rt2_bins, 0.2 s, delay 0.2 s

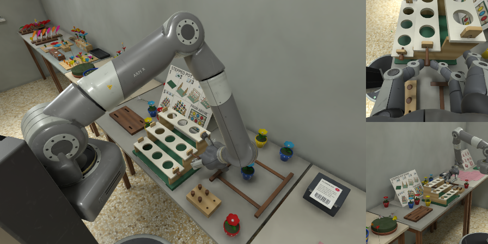R 408 -248 136, 37 61 -70, 86 -52 0, 10, tips 0 -18 175, 30 95 176, 0 16 177, -30 95 176. Base. Camera -200 -419 856, 72 28 -63, 31 -95 -6

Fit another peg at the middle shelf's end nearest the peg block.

0 129 130 127 128 128 128 255 128 128 128 128 128 128 128 128 128 128 128 128 128 128 128
